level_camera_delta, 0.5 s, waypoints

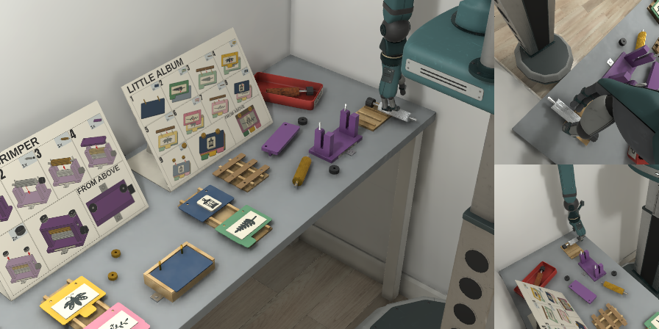R 420 1204 1889, 38 81 45, -50 59 -63, 34, tips 16 22 125, 24 71 126, 6 71 125. Base. Camera 1280, -1 61 80, 100 1 0

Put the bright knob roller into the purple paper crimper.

R504549505501499500501t500500500i500500500m500500500 B500500500
